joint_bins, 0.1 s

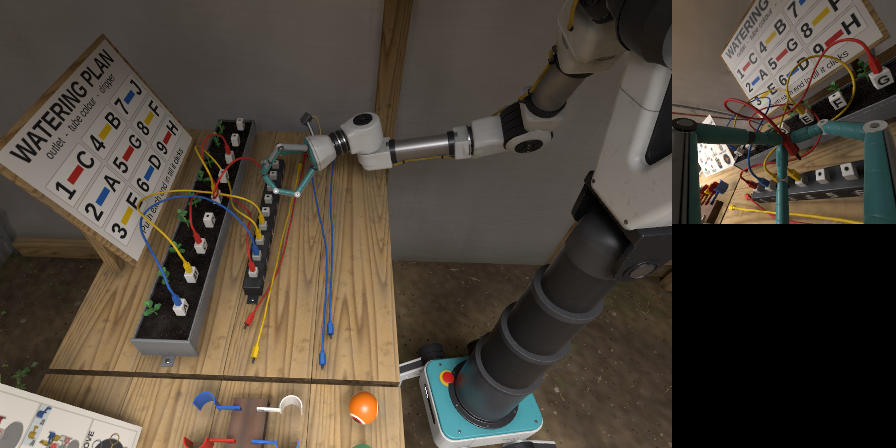R joints -14 23 10 85 -63 25 -116, 586 -375 153, 95 24 -20, -12 -33 -94, 9, tips 0 -9 165, 12 9 167, -9 2 165. Torso joints 528. Base. Camera 473 331 786, -8 -65 -76, -99 11 1

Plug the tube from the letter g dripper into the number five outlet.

133 123 130 117 131 134 118 0 128 128 128 128 128 128 128 128 128 128 128 128 128
